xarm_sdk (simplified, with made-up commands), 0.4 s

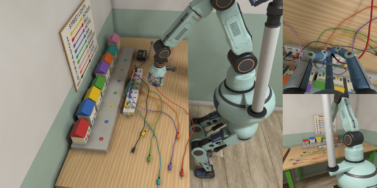R 404 55 888, 12 -9 -99, 32 95 -4, 2, tips 0 -4 143, 11 3 146, -11 3 146. Base. Camera 327 1078 1790, 11 -71 -69, -99 -13 -2
arm.set_servo_cartesian([404.5, 54.6, 888.1, -177.4, 7.9, 161.6])
arm.set_gripper_position(12)
arm.move_thumb(0.0, -4.5, 142.9)
arm.move_index(10.7, 3.2, 145.7)
arm.move_middle(-10.9, 3.4, 145.6)
base.move(0.0, 0.0, 0.0)

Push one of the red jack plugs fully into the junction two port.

arm.set_servo_cartesian([457.9, 107.0, 905.4, -197.1, 4.7, 152.4])
arm.set_gripper_position(55)
arm.move_thumb(0.0, 1.7, 139.1)
arm.move_index(-17.3, -4.2, 127.2)
arm.move_middle(16.6, -4.0, 127.2)
